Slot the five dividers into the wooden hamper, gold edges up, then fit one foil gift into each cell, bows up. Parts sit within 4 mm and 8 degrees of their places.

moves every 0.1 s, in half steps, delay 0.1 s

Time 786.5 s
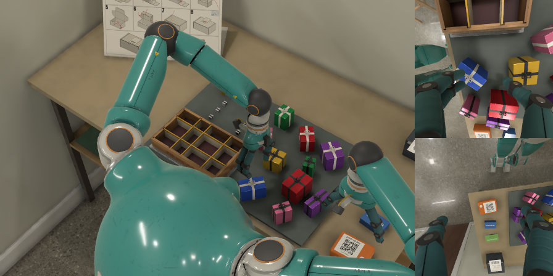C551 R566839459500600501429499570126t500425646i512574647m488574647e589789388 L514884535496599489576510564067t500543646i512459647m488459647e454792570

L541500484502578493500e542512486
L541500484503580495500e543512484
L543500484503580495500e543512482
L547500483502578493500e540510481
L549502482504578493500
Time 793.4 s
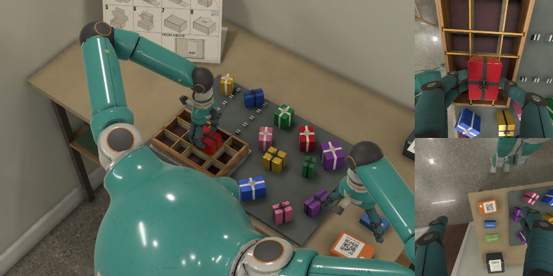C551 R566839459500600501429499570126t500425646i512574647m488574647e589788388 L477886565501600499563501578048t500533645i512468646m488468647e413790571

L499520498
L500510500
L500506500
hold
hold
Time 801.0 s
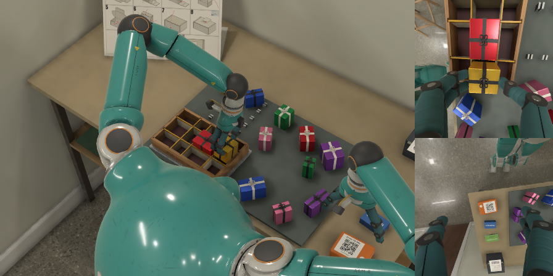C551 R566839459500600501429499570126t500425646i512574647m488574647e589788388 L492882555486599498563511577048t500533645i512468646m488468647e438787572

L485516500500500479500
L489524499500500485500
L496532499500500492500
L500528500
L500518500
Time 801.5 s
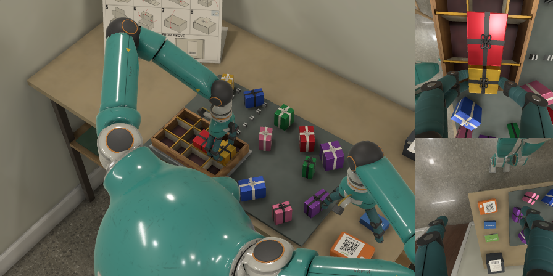C551 R566839459500600501429499570126t500425646i512574647m488574647e589788388 L490889555500600498564502577048t500533645i512468646m488468647e429790573

L500510500
L500506500
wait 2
L500500500
hold
Lt500490498i500508498m500508498
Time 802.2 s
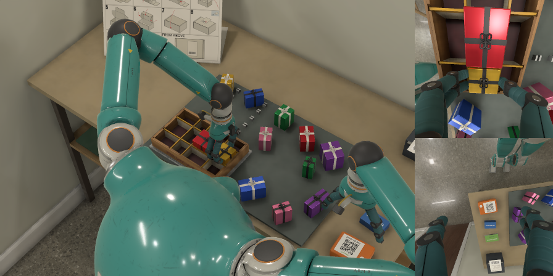C551 R566839459500600501429499570126t500425646i512574647m488574647e589788388 L490891555500600498564501577048t500533645i512468646m488468647e430791574

Lt500497500i500503500m500503500
L500498500t500501500i500499500m500499500
Lt500502500i500498500m500498500
L500494500t500503500i500497500m500497500
L505476496t500503500i500496500m500496500
L516460489t500512500i500489500m500489500
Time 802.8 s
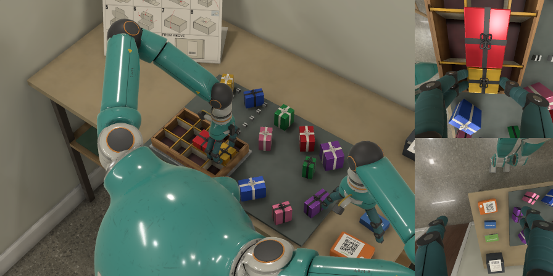C551 R566839459500600501429499570126t500425646i512574647m488574647e589788388 L490891555500600498564501577054t500536645i512465646m488465647e430791574

L545466469500502500500t500515500i500485500m500485500e544478494
L575480448500504500500e585488493
L591492437500506500500e604498488
L592496437500508500500
L591496437502510499500
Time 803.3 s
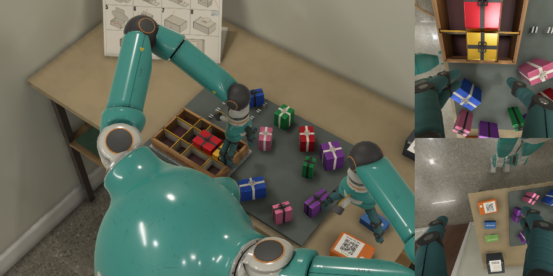C551 R566840459500600501429499570126t500425646i512574647m488574647e589789388 L504884545500600498566501575084t500551645i512451647m488450647e445788572

L590500436502510499500
L591500437502510499500
L591500437500510500500
L591500437499510498500e587514449
L591502437499510498500
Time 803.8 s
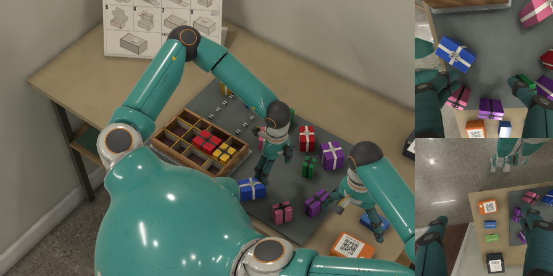C551 R566839459500600501429499570126t500425646i512574647m488574647e589789388 L528884528499600500573501569085t500552645i512450646m488450647e472791562

L591502439501508498500
L585506441502508499500
L566508455
L545510467
L522508483
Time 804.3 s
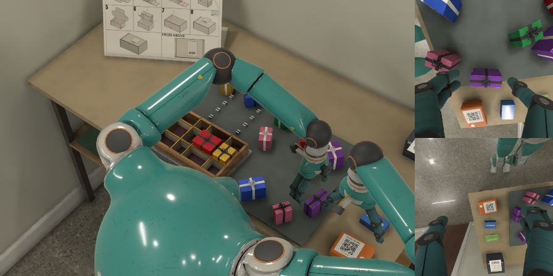C551 R566839459500600501429499570126t500425646i512574647m488574647e589788388 L551885512499600500578501563085t500552645i512450646m488450647e492797546

L507504496
hold
hold
L499516502
L499530502499502498500
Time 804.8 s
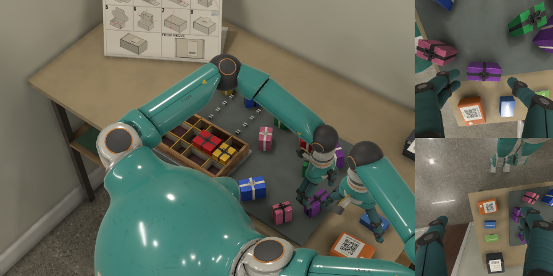C551 R566839459500600501429499570126t500425646i512574647m488574647e589788388 L554886510500600500578500563085t500552645i512450646m488450647e494799544

L499534502
L500528500
L500518500
hold
L500500500
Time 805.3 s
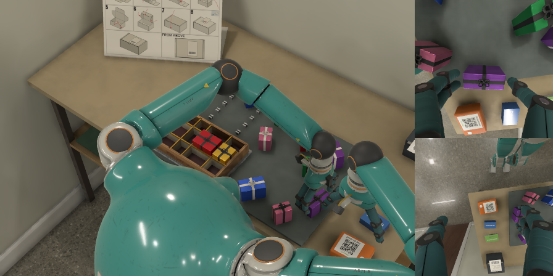C551 R566839459500600501429499570126t500425646i512574647m488574647e589788388 L554893511501600500578500562085t500552645i512450646m488450647e494803544

hold
Lt500494500i500504500m500504500
Lt500493500i500505500
Li500505500m500504500
L500500500t500498500i500505500m500505500
Li500505500m500505500
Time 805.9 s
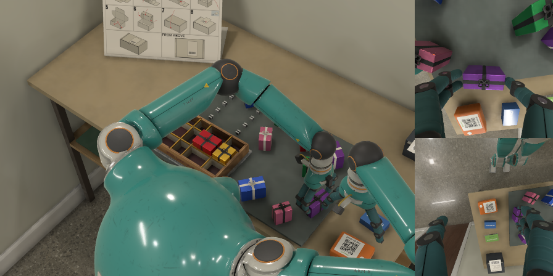C551 R566839459500600501429499570126t500425646i512574647m488574647e589788388 L554893511501600500578499562075t500545645i512454646m488453647e494803544

Lt500499500i500505500m500505500
Lt500498500i500505500m500505500
Lt500502500i500500501m500505500
Lt500498500i500501500m500501500
Lt500492500i500505500m500504500
Lt500486499i500510499m500507499
Lt500485499i500511499m500509499
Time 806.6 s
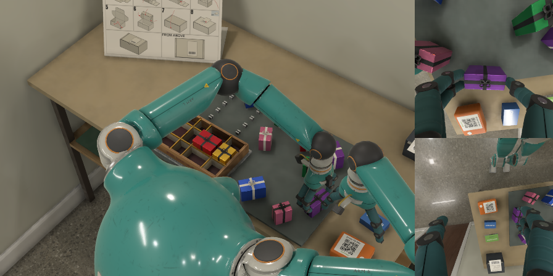C551 R566839459500600501429499570126t500425646i512574647m488574647e589788388 L554893511501600500578499562070t500546646i512458647m488459647e494803544

L500496500t500485498i500512498m500511498
L499474502i500513498m500512498
L493450506500502500500m500512499
L477432523499510502500t500486498m500511499
L457428541499520502500
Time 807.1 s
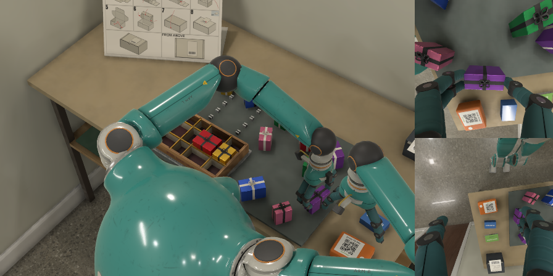C551 R566839459500600501429499570126t500425646i512574647m488574647e589788388 L553888511501600500578499562066t500543645i512460646m488460646e493800545

L440442560499530502500
L428462570497538503500
L423480575497544505500
L421492576497548505500
L419498576497550505500e417494546
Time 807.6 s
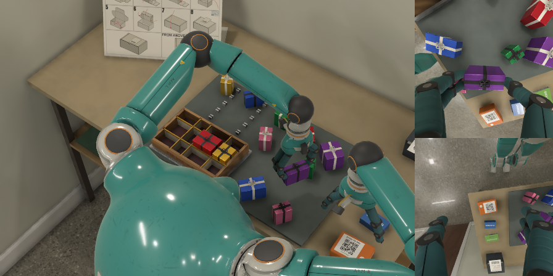C551 R566839459500600501429499570126t500425646i512574647m488574647e589788388 L537875527498600498593502536065t500543645i512460646m488460646e475791560

L420500578495552505500e416496540
L420500578495552505500
L419502576495554504500
L421500576495554504500
L422500578495552504500
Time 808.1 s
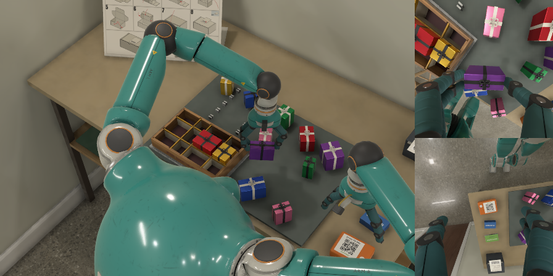C551 R566839459500600501429499570126t500425646i512574647m488574647e589788388 L515874548494600496599506488065t500543645i512460646m488460646e452791571

L419500576495548504500
L419500576495544504500
L421502576495540504500e428498501
L428508570494536502500e437498499
L449522549496526501500
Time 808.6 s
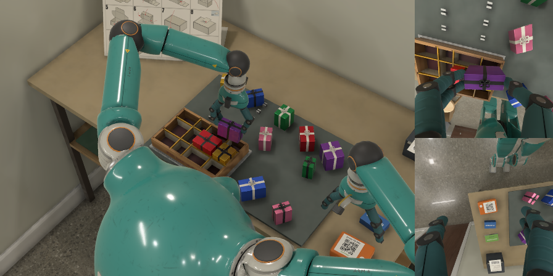C551 R566839459500600501429499570126t500425646i512574647m488574647e588788388 L494875569489599494585506448065t500543645i512460646m488460646e429792574

L472532526499516502500
L491522511
L499508502500502500500
hold
hold
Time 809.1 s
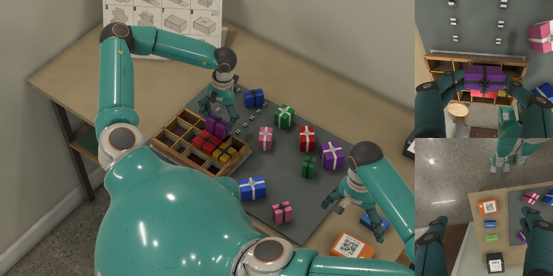C551 R566839459500600501429499570126t500425646i512574647m488574647e589788388 L486880576488599494577505436065t500543645i512460646m488460646e424794574

L500504500498500499500
L500508500493498498500
L498510501
L500510500
L504508499
